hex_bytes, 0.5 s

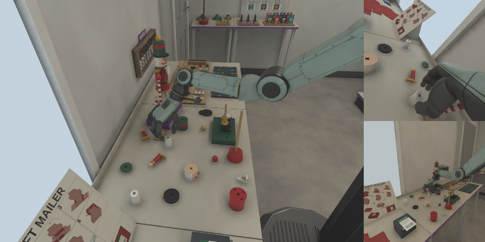R -87 658 774, 0 100 0, -85 0 -53, 43, tips 20 25 148, 30 87 150, 8 88 150, -14 48 80. Base. Camera 739, -2 61 80, 100 3 0

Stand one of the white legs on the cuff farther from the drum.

81280189E8008008009EC800800800800800800800800800800800800800800800
